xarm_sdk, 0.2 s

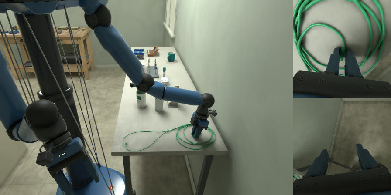R 530 -108 247, 53 11 -84, -23 -94 -27, 68. L 468 523 14, -5 -11 -99, 89 -45 0, 18. Base. Camera 878 -163 715, -66 54 -52, 63 77 0
right.set_servo_cartesian([530.1, -107.8, 246.8, -162.2, -28.1, -22.2])
right.set_gripper_position(615)
left.set_servo_cartesian([467.5, 522.5, 14.1, 179.8, 7.1, 63.0])
left.set_gripper_position(162)
base.move(0.0, 0.0, 0.0)

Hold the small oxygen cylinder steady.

right.set_servo_cartesian([530.0, -107.8, 246.8, -162.2, -28.1, -22.3])
left.set_servo_cartesian([468.2, 524.8, 13.8, 179.8, 7.1, 63.0])
left.set_gripper_position(0)
base.move(0.1, -0.1, 0.0)
